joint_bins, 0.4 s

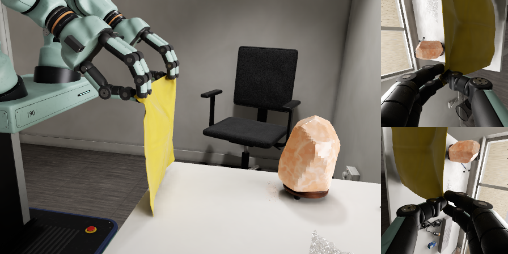R joints 26 7 4 131 -30 -13 4, 600 -395 1005, 76 3 -64, 64 3 77, 0, tips 0 -7 178, 15 8 179, -15 7 179. L joints -29 49 29 107 99 -74 -44, 599 -170 1005, 77 -5 -64, -64 3 -77, 0, tips 0 7 177, 15 -8 179, -15 -8 179. Torso joints 476. Camera 836 -1018 1138, -19 93 -30, 98 21 2

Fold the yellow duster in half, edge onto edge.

130 126 131 127 121 132 134 0 128 128 128 128 128 128 128 128 128 128 126 128 127 130 128 126 0 128 128 128 128 128 128 128 128 128 128
